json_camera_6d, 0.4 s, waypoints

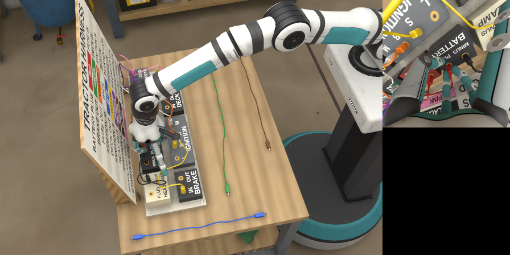R -137 56 1263, -4 56 83, -98 12 -13, 22, tips 0 -18 147, 113 -37 129, 11 16 147, -11 16 148, -113 -36 129. Base. Camera 1171, -5 -55 -84
{"arm": {"position": [-0.137, 0.056, 1.263], "rotation": [0.178, 0.817, -0.548, -0.983, 0.125, -0.134], "gripper": 0.022, "thumb": [0.000, -0.018, 0.147], "index": [0.113, -0.037, 0.129], "middle": [0.011, 0.016, 0.147], "ring": [-0.011, 0.016, 0.148], "little": [-0.113, -0.036, 0.129]}, "base": [0.000, 0.000, 0.000]}

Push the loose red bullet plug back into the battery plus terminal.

{"arm": {"position": [-0.136, 0.054, 1.261], "rotation": [0.178, 0.817, -0.549, -0.983, 0.126, -0.131], "gripper": 0.007, "thumb": [0.000, -0.018, 0.146], "index": [0.113, -0.037, 0.129], "middle": [-0.012, 0.009, 0.136], "ring": [0.011, 0.011, 0.137], "little": [-0.113, -0.036, 0.129]}, "base": [0.000, 0.000, 0.000]}
